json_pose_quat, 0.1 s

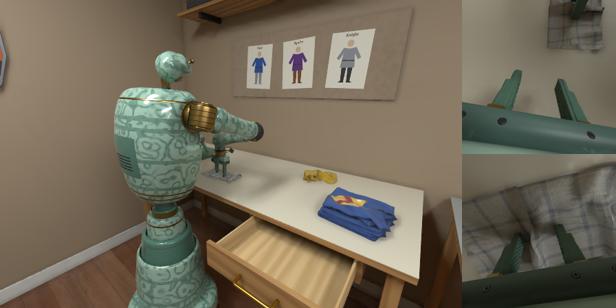R 400 -1 813, 1 0 -100, 2 -100 0, 48. L 466 224 894, 10 -65 -76, -98 6 -18, 50. Base. Camera -505 -886 1320, 72 63 -29, 66 -75 -1
{"right": {"position": [0.400, -0.001, 0.813], "rotation": [0.000, -1.000, -0.009, -0.003], "gripper": 0.048}, "left": {"position": [0.466, 0.224, 0.894], "rotation": [0.190, 0.620, -0.703, 0.292], "gripper": 0.050}, "base": [0.000, 0.000, 0.000]}

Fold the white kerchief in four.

{"right": {"position": [0.399, -0.002, 0.809], "rotation": [0.000, -1.000, -0.008, -0.001]}}
